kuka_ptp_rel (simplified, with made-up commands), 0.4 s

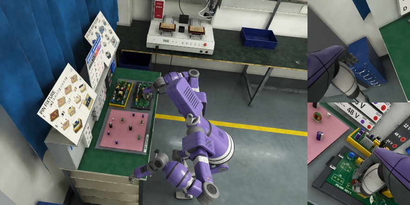R joints 118 98 -84 125 70 -58 35, 448 -391 71, 0 0 -100, 100 -4 0, 7, tips 14 34 124, 24 54 126, 6 56 125, -10 43 56. L joints 77 104 -22 129 -96 74 -131, 420 380 198, 0 0 -100, -97 -26 0, 96, tips 15 12 123, 21 -106 124, 4 -106 125, -13 -107 122. Torso joints 300. Base. Camera 373 950 1480, 1 -68 -73, -100 -7 6

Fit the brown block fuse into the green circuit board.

R: PTP_REL {A1 -1.11, A2 0.17, A3 -0.78, A4 -0.37, A5 -1.00, A6 1.74, A7 0.13}
R: GRIP(0.0)
L: PTP_REL {A1 -0.01, A2 0.00, A3 0.08, A4 0.04, A5 0.02, A6 0.06, A7 0.04}
